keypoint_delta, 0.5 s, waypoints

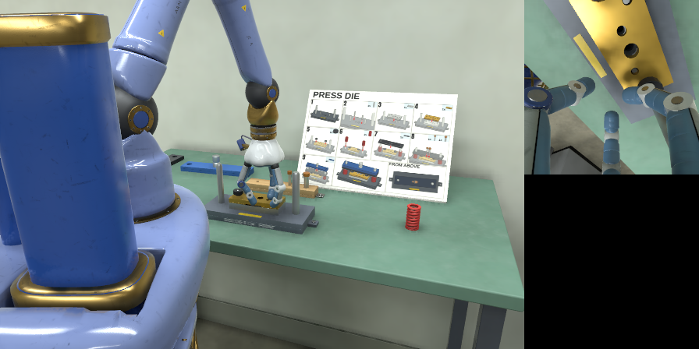R -2 396 928, 1 100 -1, 99 0 14, 35, tips 0 -29 147, 13 14 143, -25 14 146. Base. Camera 469, -1 34 94, 100 3 0

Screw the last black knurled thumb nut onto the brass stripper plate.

R525502526491500498509500501t500500500i518499505m500500500 B500500500
